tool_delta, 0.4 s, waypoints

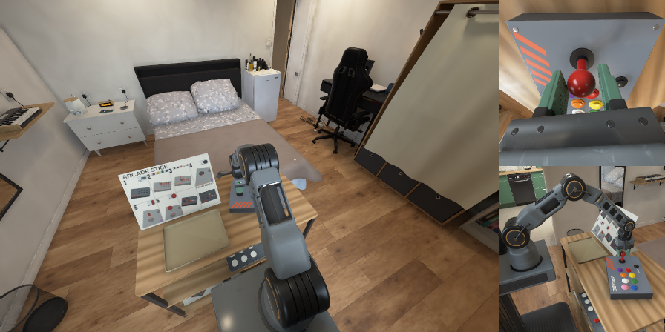R -56 706 600, 0 100 -1, -20 1 98, 42. Base. Camera 817, 0 67 74, 100 0 0

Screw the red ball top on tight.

R500500500500500394500 B500500500
